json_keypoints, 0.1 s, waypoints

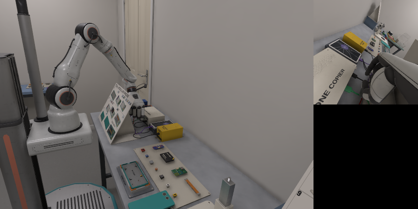R 513 65 60, 2 0 -100, -4 -100 0, 7, tips 23 46 154, 25 88 157, 9 62 103, -14 58 89, -31 56 81. Base. Camera 96 -1029 590, 42 84 -33, 90 -44 4
{"arm": {"points": [510.0, 64.6, 179.8, 513.5, 78.4, 59.8, 512.3, 51.2, 59.8], "thumb": [23.4, 46.3, 154.3], "index": [25.4, 88.1, 156.8], "middle": [8.6, 61.6, 103.0], "ring": [-13.9, 57.6, 88.9], "little": [-31.0, 56.5, 81.1]}, "base": [0.0, 0.0, 0.000]}

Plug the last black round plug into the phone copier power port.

{"arm": {"points": [514.6, 63.7, 186.5, 517.9, 81.2, 66.7, 516.2, 48.4, 66.3], "thumb": [24.3, 40.5, 154.7], "index": [24.4, 92.6, 156.8], "middle": [8.9, 61.7, 104.4], "ring": [-14.0, 56.3, 92.1], "little": [-30.1, 56.4, 82.9]}, "base": [-0.1, 0.0, 0.000]}
